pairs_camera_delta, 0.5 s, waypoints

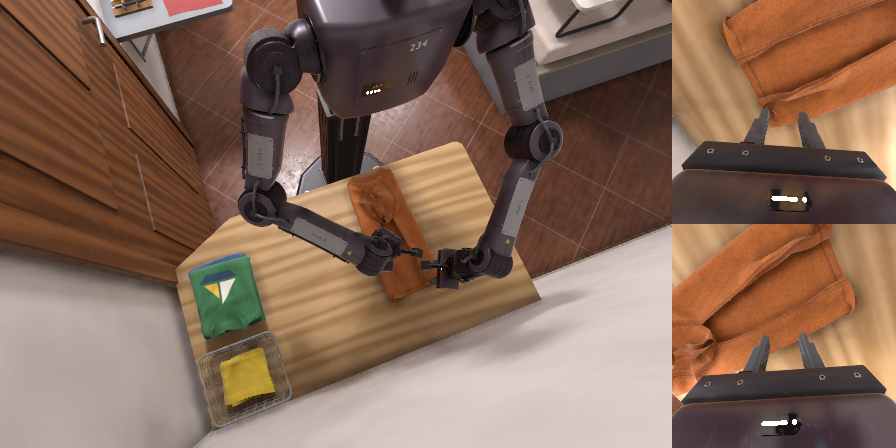R 150 105 1105, 13 27 96, -7 96 -26, 42. L 304 152 1108, -15 25 96, 12 -96 26, 42. Base. Camera 1159, 1 -26 -96

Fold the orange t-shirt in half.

R: position x=+34 y=+106 z=-3 rotation rx=-0.1 ry=-6.2 rz=-23.0 grip=-8 | L: position x=+14 y=+14 z=+8 rotation rx=+0.6 ry=-7.0 rz=-25.6 grip=-8 | base forward=+0 left=+0 turn_left=+0.0
